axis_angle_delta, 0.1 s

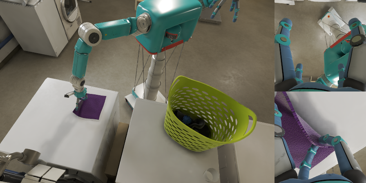R 66 -750 900, -8 -8 -99, -74 67 0, 126, tips 0 -91 113, 5 0 121, 0 86 116, -10 0 123. L 355 -2 1480, 1 0 -100, 0 -100 0, 126, tips 0 73 123, 73 0 123, 0 -73 123, -73 0 123. Camera 755 -804 1877, -45 36 -82, 55 83 6

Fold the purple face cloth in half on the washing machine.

right position: 0.9 1.3 0.7; rotation: -0.70 0.72 -0.01 4.0; thumb: 0.0 0.0 0.0; index: -0.6 0.0 -0.3; middle: 0.0 0.1 -0.1; ring: 1.0 0.0 -0.6
left position: 0.0 0.0 0.0
